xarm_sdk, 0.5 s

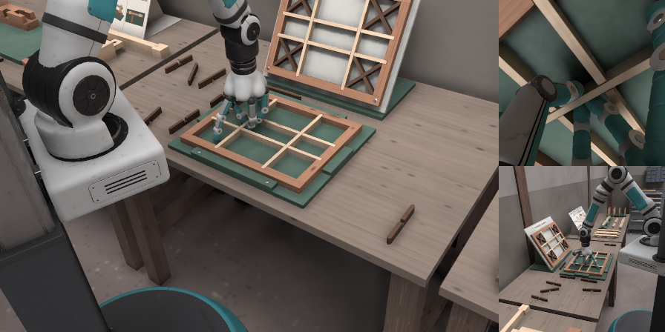R 453 152 29, -1 0 -100, 39 -92 -1, 5, tips 0 -11 146, 89 -29 145, 6 8 146, -6 8 146, -89 -29 145. Base. Camera -15 -822 769, 33 70 -63, 87 -48 -8
arm.set_servo_cartesian([453.1, 151.7, 28.7, -179.5, 0.7, 23.1])
arm.set_gripper_position(25)
arm.move_thumb(0.0, -11.0, 145.7)
arm.move_index(89.0, -29.0, 145.3)
arm.move_middle(5.8, 8.2, 146.0)
arm.move_ring(-5.9, 8.1, 146.4)
arm.move_little(-89.3, -28.8, 145.3)
base.move(0.0, 0.0, 0.0)

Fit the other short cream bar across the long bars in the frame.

arm.set_servo_cartesian([453.4, 152.7, 28.7, -179.4, 0.6, 23.1])
arm.set_gripper_position(48)
arm.move_thumb(0.0, -13.6, 146.0)
arm.move_index(88.7, -29.0, 145.5)
arm.move_middle(6.0, 9.4, 146.1)
arm.move_ring(-7.4, 10.0, 146.4)
arm.move_little(-89.9, -28.8, 144.6)
base.move(0.1, 0.1, 0.0)
